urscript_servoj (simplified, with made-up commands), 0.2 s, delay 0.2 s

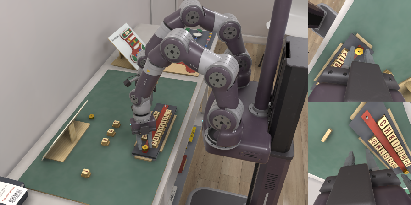R joints -19 21 32 90 0 36 142, 438 -63 87, 1 0 -100, -83 55 0, 36. L joints -6 11 43 102 -15 31 139, 362 186 61, -9 15 -99, 87 49 0, 31. Torso joints 690. Base. Camera 21 1082 991, 25 -76 -60, -95 -30 -2
right: servoj([-0.3237, 0.3704, 0.5648, 1.5676, -0.0022, 0.6313, 2.4799])
right: rq_move(157)
left: servoj([-0.1101, 0.1905, 0.7502, 1.7795, -0.2680, 0.5378, 2.4342])
left: rq_move(170)
set_torso([0.690])
set_base([0.000, 0.000, 0.0000])

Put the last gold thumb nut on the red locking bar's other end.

left: servoj([0.0760, 0.0779, 0.7089, 1.8973, -0.3080, 0.4886, 1.9555])
set_base([0.000, 0.000, -0.0005])
